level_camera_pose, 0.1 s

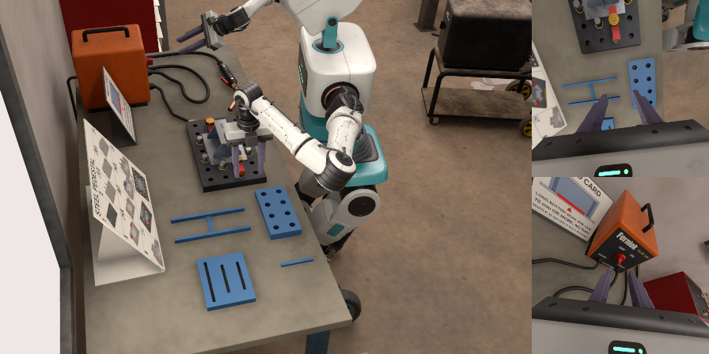R -293 1097 1964, -83 53 16, -21 -57 80, 37. L -31 1130 1301, 0 100 0, 97 0 25, 60. Base. Camera 1308, 1 66 75, 100 -2 0
R427774741417553516479443580037 L492783575500600500597500525060 B500500500

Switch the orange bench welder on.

R423776742417553516479443580037
